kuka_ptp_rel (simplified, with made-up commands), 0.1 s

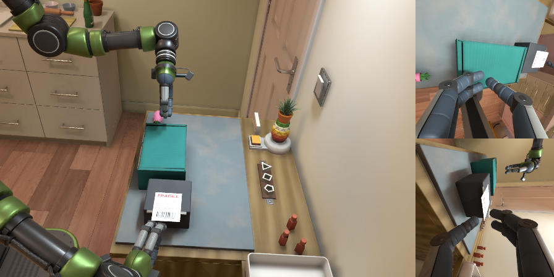R joints 27 30 41 39 -79 -112, 624 -271 952, 30 93 -20, 1 21 98, 20, tips 0 -19 146, 12 18 147, -12 18 147. L joints 6 25 71 64 -98 91, 622 125 1019, 3 -40 -91, -2 -91 40, 2, tips 0 10 146, 12 -9 147, -12 -9 146. Torso joints 777. Base. Camera 664 -732 1624, 9 77 -63, 100 -4 8

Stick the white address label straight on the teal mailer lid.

R: PTP_REL {A1 -0.64, A2 -0.09, A3 -0.19, A4 0.15, A5 0.60, A6 0.29}
R: GRIP(20.3)
L: GRIP(2.7)
